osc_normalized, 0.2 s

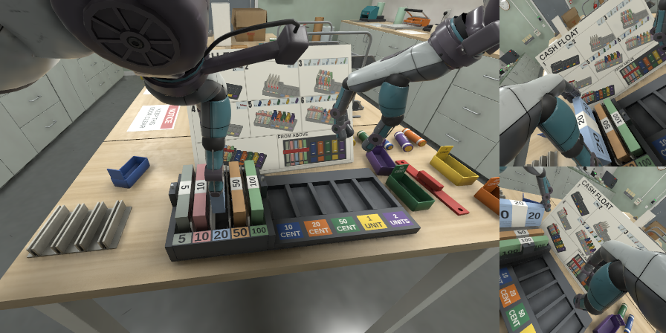R 603 -257 152, 1 -1 -100, 86 51 0, 30, tips 21 33 153, 30 83 155, 6 83 154. L 574 12 155, 3 0 -100, -100 -1 -3, 119, tips 22 19 148, 30 -138 150, 6 -135 153. Base. Head -7 39. Camera 267 -10 368, 78 -9 -62, -12 -99 0

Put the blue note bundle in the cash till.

[0.000, 0.000, 0.000, 0.000, 0.000, 0.000, 0.50, 0.000, 0.000, 0.000, 0.000, 0.000, 0.000, 0.000, 0.000, 0.000, -0.001, 0.004, 0.025, 0.000, 0.000, 0.000, -1.00, 0.001, 0.016, -0.006, 0.001, -0.011, -0.001, 0.000, 0.000, 0.000, 0.000, 0.000, 0.000, 0.000, 0.000]
